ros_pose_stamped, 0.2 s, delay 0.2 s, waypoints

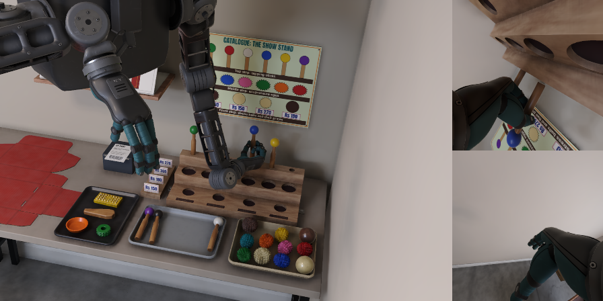R 422 -201 668, 0 0 -100, 100 0 0, 96, tips 15 -12 123, 21 106 124, 4 106 125, -13 107 122. L 14 578 188, -66 68 32, -62 -73 28, 10, tips 14 -34 125, 18 -60 126, 4 -58 126, -10 -40 66. Base. Camera 1091 -641 1170, -60 60 -53, 68 73 7
right_pose: {position: {x: 0.4218, y: -0.2006, z: 0.6677}, orientation: {x: -0.707, y: -0.707, z: 0.000, w: 0.000}}
right_gripper: {position: 0.0960}
right_thumb: {thumb_x: 0.0149, thumb_y: -0.0120, thumb_z: 0.1231}
right_index: {index_x: 0.0211, index_y: 0.1057, index_z: 0.1242}
right_middle: {middle_x: 0.0039, middle_y: 0.1063, middle_z: 0.1253}
right_ring: {ring_x: -0.0125, ring_y: 0.1067, ring_z: 0.1216}
left_pose: {position: {x: 0.0143, y: 0.5778, z: 0.1884}, orientation: {x: -0.498, y: 0.304, z: 0.786, w: 0.203}}
left_gripper: {position: 0.0101}
left_thumb: {thumb_x: 0.0145, thumb_y: -0.0341, thumb_z: 0.1251}
left_index: {index_x: 0.0182, index_y: -0.0605, index_z: 0.1262}
left_middle: {middle_x: 0.0036, middle_y: -0.0578, middle_z: 0.1257}
left_ring: {ring_x: -0.0099, ring_y: -0.0402, ring_z: 0.0663}
base: {forward: 0.0000, left: 0.0000, turn_left: 0.000}

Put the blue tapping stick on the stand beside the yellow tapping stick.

right_pose: {position: {x: 0.4213, y: -0.2004, z: 0.6683}, orientation: {x: -0.707, y: -0.707, z: 0.000, w: 0.000}}
left_pose: {position: {x: 0.0151, y: 0.5789, z: 0.1871}, orientation: {x: -0.499, y: 0.304, z: 0.786, w: 0.203}}
left_gripper: {position: 0.0004}
left_thumb: {thumb_x: 0.0141, thumb_y: -0.0403, thumb_z: 0.1235}
left_index: {index_x: 0.0183, index_y: -0.0593, index_z: 0.1259}
left_middle: {middle_x: 0.0040, middle_y: -0.0533, middle_z: 0.1238}
left_ring: {ring_x: -0.0099, ring_y: -0.0403, ring_z: 0.0668}
base: {forward: -0.0002, left: -0.0001, turn_left: 0.000}
